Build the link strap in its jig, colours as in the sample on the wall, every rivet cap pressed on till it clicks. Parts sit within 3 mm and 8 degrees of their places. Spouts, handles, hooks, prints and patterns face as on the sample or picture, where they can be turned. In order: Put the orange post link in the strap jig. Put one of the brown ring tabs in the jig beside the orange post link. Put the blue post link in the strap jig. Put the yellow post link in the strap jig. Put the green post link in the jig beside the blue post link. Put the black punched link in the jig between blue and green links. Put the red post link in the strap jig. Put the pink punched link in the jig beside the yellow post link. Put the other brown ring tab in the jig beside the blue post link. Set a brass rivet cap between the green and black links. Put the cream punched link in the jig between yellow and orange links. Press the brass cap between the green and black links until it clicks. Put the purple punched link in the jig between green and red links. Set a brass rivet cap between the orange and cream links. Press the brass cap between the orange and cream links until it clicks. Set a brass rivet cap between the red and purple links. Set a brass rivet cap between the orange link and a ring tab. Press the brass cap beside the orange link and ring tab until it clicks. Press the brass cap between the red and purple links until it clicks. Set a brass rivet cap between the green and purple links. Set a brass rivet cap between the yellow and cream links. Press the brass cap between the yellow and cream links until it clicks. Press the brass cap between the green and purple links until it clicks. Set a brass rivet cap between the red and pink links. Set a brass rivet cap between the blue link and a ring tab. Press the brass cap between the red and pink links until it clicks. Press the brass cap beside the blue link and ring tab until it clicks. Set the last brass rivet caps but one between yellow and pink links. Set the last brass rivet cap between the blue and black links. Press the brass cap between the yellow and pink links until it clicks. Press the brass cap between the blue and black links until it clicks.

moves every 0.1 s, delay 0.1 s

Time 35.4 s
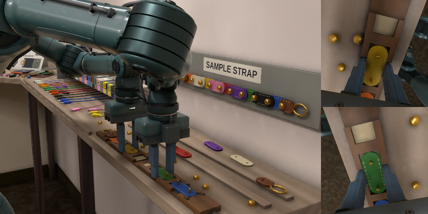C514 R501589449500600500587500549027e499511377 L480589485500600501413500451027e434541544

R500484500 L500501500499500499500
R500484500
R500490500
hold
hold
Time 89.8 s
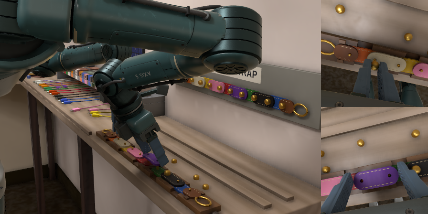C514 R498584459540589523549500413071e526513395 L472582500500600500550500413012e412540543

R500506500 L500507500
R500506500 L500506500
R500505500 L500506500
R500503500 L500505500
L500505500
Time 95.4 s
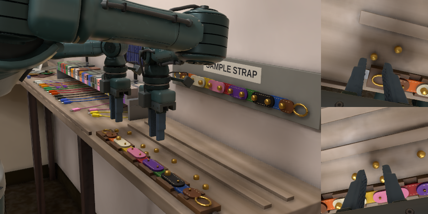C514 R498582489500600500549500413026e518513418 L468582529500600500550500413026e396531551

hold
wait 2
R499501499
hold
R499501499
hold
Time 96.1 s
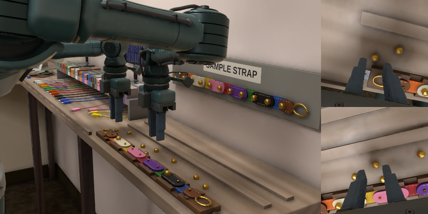C514 R498582489500600500549500413026e518513417 L468582529500600500550500413026e396531551

hold
hold
R500504499 L500504500
R500509499 L500509500
R500514499 L499514500
R499516499 L499516499
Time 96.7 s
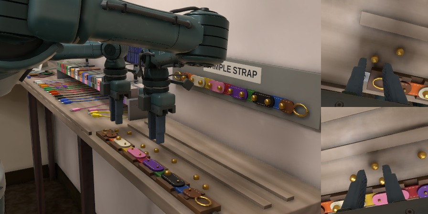C514 R498584488500600500549500413026e518514417 L468585529500600500550500413026e396531550

R499515499 L500516499
R499513499 L500513500
R500508500 L500508500
R500503500
hold
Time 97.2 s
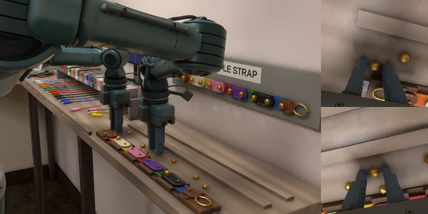C514 R498590488500600500549500413026e517518417 L468591529500600500550500413026e395534549

L500500500
R500500500500500500474 L500500500500500500474
hold
hold
hold
hold
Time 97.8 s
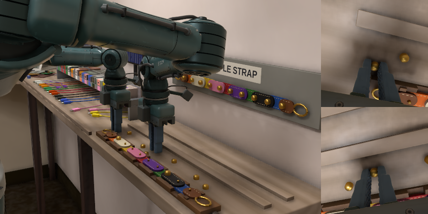C514 R497590488500600500549500413012e517518417 L468591529500600500550500413012e395534549

hold
R500499500 L500498500
R501492500 L500491500
R501484499 L500484499
R499479492 L500480492
R497481483 L499481483
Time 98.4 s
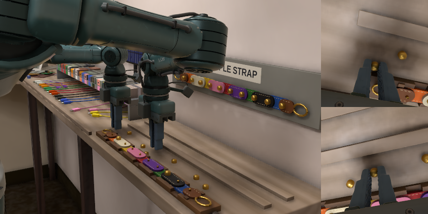C514 R498587488500600500549500413012e517516417 L468588529500600500550500413012e395533550

R495488468 L499487469e511501499
R493496456 L499495459
R493500453 L499499461
R493500458 L499499470
R495500471 L499500483
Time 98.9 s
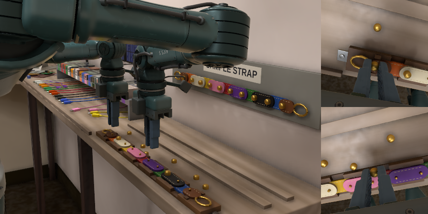C514 R495582471501600501549500413012e524512403 L467582513500600500550500413012e401535549

R497500484
hold
R500501498
hold
R500500500
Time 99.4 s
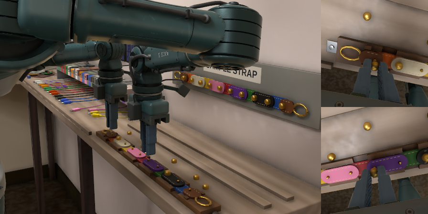C514 R494582462500600500549500413012e526512397 L467582509500600500550500413012e403536548

hold
hold
hold
R500499501
hold
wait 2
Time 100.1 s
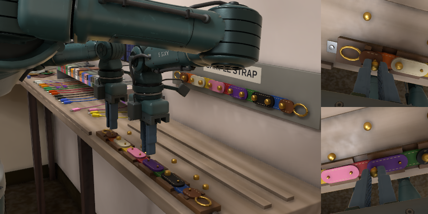C514 R494582463500600500549500413012e526512397 L467582509500600500550500413012e403536548

R499503500 L500503499
R499505499 L500505499
R499507499 L500507499
R499506499 L500507500
L500506500
R500501500 L500505500
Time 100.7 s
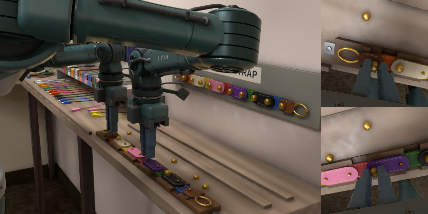C514 R493584462500600500549500413012e526513397 L467585509500600500550500413012e403537547

R500502500 L500505500
R500504500500500501500 L500505500
R500505500
R500505500
hold
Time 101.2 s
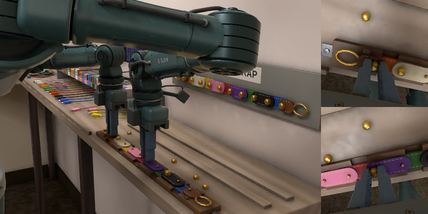C514 R493585462500600500549500413012e526514397 L467586509500600500550500413012e402538547

hold
R500500500
hold
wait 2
R500500500500500500510 L500501500500500500510
R500500500500500500506 L500501500500500500506
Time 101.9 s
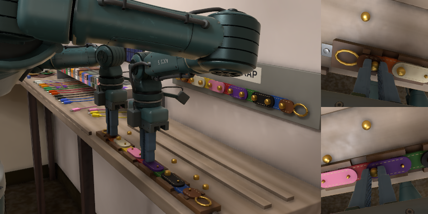C514 R493586462500600500549500413012e526514397 L467586509500600500550500413012e402538547

hold
hold
hold
R500497500 L500496500
R501492500 L500491500
R502491498 L499490502
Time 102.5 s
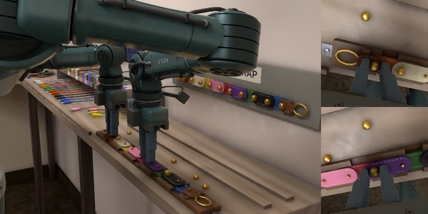C514 R493585462500600500549500413018e526514397 L467586509500600500550500413018e402538547

R503494495 L497493505
R504497494 L496497507
R505499493 L495499508
R504501495 L496502506
R502504497 L499504502
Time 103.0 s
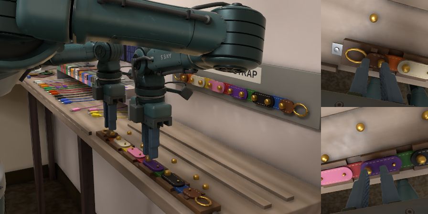C514 R495583460500600500549500413018e527512394 L465583512500600500550500413018e400535548

L500508500
R500502500 L500511500
R500505500 L499514500
R500510500 L499519500
R500514501 L499519500
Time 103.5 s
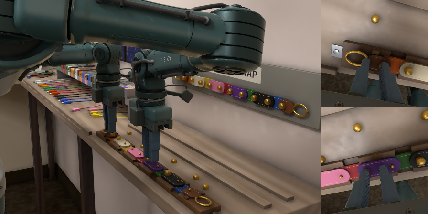C514 R495584459500600501549501413017e527513393 L465585512501600500550499413017e399536548

R500519500
R500519500 L499519500
hold
hold
hold
R500511500 L499512500
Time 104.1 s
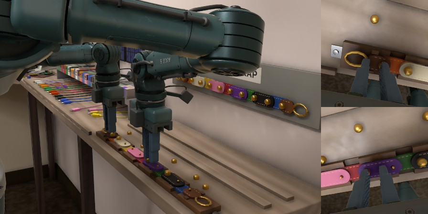C514 R495585459500600503549502413017e527513392 L466585512502600500550499413017e399536548

R500505500 L499505500
R500501500 L499501500
R501498500 L500498500
R503493503 L502493502
R507488507500500499508 L507488506500500500508
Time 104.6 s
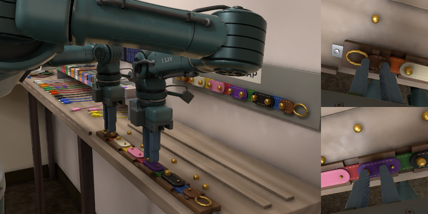C514 R495584459499600500549501413018e527513393 L465585512500600500550500413018e399536548

R517491514 L517492514500500500500
R526498521 L525498521
R528503523 L527502523
R524503521 L522503520
R515502513 L514502512
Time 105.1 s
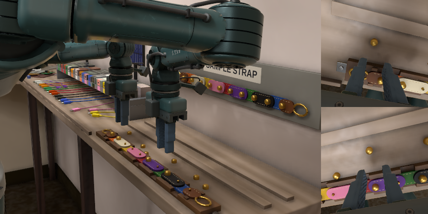C514 R505581467500600500549500413026e526511397 L474582520500600500550500413026e405535548

R507501506 L506501505
hold
hold
L500501501
hold
hold
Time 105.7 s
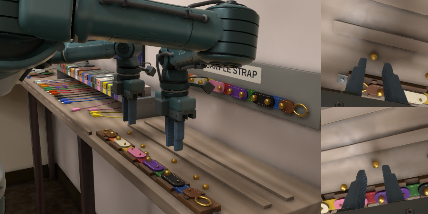C514 R509582471500600501549500413026e526511399 L478582523500600500550500413026e407535548

hold
hold
R500501499
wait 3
R500504500 L500504500
R500509499 L500508500
R499514499 L499513500
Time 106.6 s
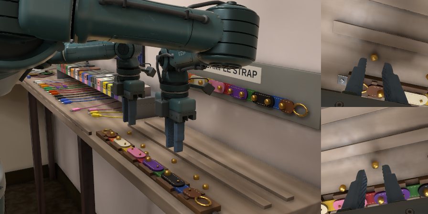C514 R509583470500600501549500413026e526512399 L478583523500600500550500413026e407535548

R499516499 L499516500
R499515499 L499516501
R500513499 L500514500
R500508500 L500508500
L500503500
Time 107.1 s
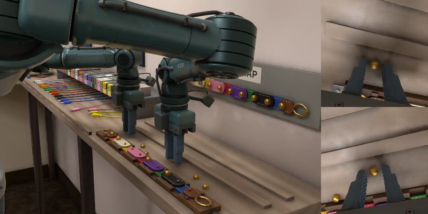C514 R508590470500600500549500413026e525516399 L478591523500600500550500413026e406537546

hold
R500500500
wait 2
R500500500499500500474 L500500500500500500474
hold
R500500500
hold
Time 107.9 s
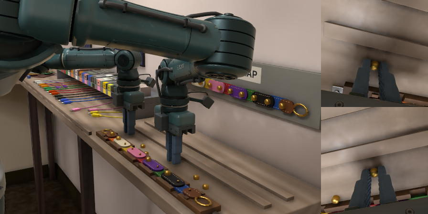C514 R508590470500600500549500413012e525516400 L478591523500600500550500413013e406537546

hold
hold
R500496500 L500496500
R500487500 L500487500
R498481497 L500481496
R495479490 L500480488
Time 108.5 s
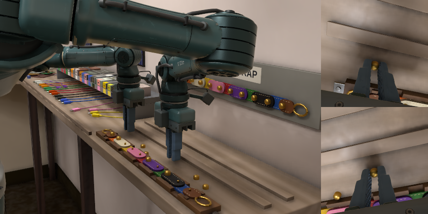C514 R508587470500600500549500413012e525515399 L478587523500600500550500413012e406537547

R488484479 L501484475
R482491468 L501491461e517505494
R479498464 L500497450
R482500470501500501500 L500499446
R488500481 L500500450e524511484
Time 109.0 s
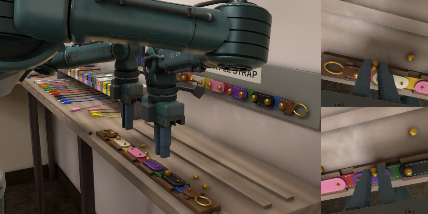C514 R501582456500600500550500413012e527511389 L478582505500600500550500413012e413538545

R495500491 L500500460e522503489
R498500497499500500500 L500500474e516498495
L500500487
R500500501
hold
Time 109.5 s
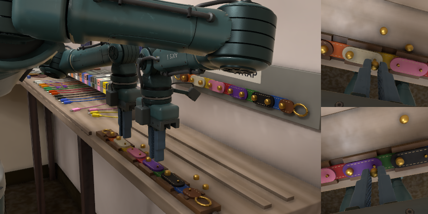C514 R498582453500600500550500413012e528511385 L478582490500600500550500413012e422541540

hold
hold
R500503500 L500503500
R500506500 L500507500
R500507499 L500509501
R501506499 L499508501
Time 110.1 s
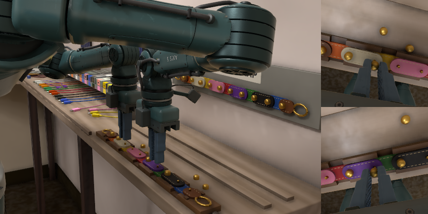C514 R498584453500600500549500413012e528512386 L478584490500600500550500413012e422541539

R501504500 L499506501
R500502500 L500506500
R500502500 L500505500
R500504500 L500504499
R500505500 L500503500
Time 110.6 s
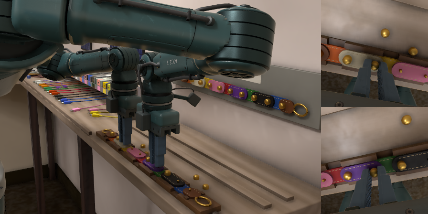C514 R499585453500600500549500413012e528513386 L478586490500600500550500413012e421542539

R500505500
L500503500
hold
hold
R500500500 L500500500
hold
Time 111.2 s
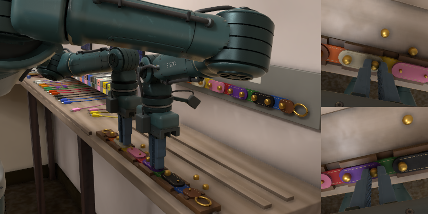C514 R499586453500600500550500413012e527513386 L478586490500600500550500413012e421542539

hold
hold
R500500500 L500500500
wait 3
R500500500500500500510 L500500500500500500510
R500500500500500500506 L500500500500500500506
hold
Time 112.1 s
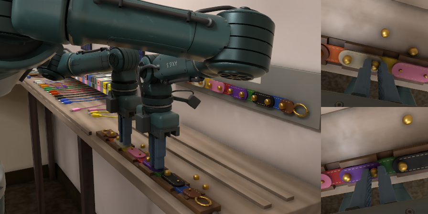C514 R499586453500600500549500413016e527513386 L478586490500600500550500413013e421542539

hold
R500499500 L500499500
R500496500 L500496500
R501493500 L500494500
R502493498 L499494503
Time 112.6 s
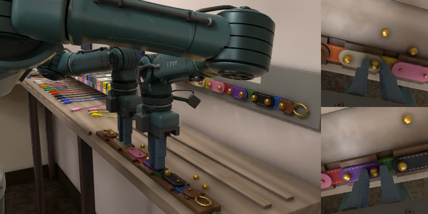C514 R499585453500600500549500413018e528513385 L478585490500600500550500413018e421542539

R504495495 L497496505
R505497493 L496498507
R505499493 L495500507
R503502495 L497502505
R501504498 L499505502
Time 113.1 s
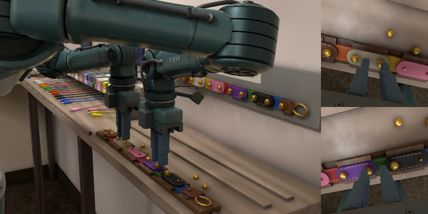C514 R500583450500600500549500413018e528511382 L476584493500600500550500413018e419541541

L500509500
R500503500 L500512500
R500507500 L499517500
R501512501 L499520500501500501500
R501516500 L499521500
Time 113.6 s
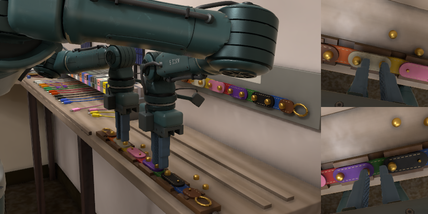C514 R500584450500600501550501413018e528512382 L476585493501600499550499413017e418541541

R501520499
R501520499
hold
hold
hold
